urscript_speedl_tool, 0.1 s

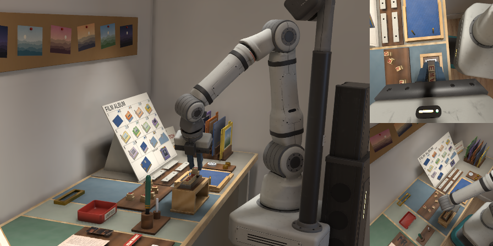R 53 461 1657, 13 90 41, 95 0 -31, 17. Camera 581, 1 19 98, 100 -4 0

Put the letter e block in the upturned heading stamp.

speedl(in_tool([-0.007, 0.000, 0.012, 0.00, 0.09, -0.02]), a=5)
rq_move(237)
